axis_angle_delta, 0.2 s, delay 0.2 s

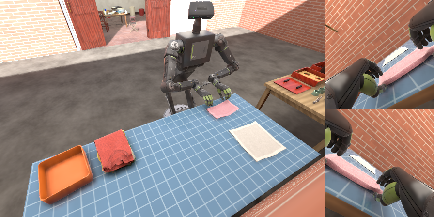R 412 -59 817, 66 1 -75, 75 2 66, 26, tips 15 26 124, 21 67 125, 4 68 125, -12 68 122, -28 69 109. L 407 105 820, 65 2 -76, -76 -1 -65, 26, tips 15 -26 124, 21 -68 125, 4 -68 125, -13 -68 121, -28 -70 109. Base. Camera 1078 -784 1607, -67 31 -68, 42 91 0

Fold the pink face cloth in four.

right position: -1.6 0.0 1.6; rotation: -0.06 1.00 0.02 3.0; gripper: 2.7; thumb: 0.0 0.0 0.0; index: 0.0 0.0 0.0; ring: 0.0 0.1 0.0; little: 0.0 0.0 0.0
left position: -1.5 0.0 1.7; rotation: -0.03 1.00 -0.01 3.0; gripper: 2.6; thumb: 0.0 0.1 0.0; index: 0.0 0.0 0.0; middle: 0.0 0.0 0.0; ring: 0.0 0.0 0.0; little: 0.0 0.0 0.0
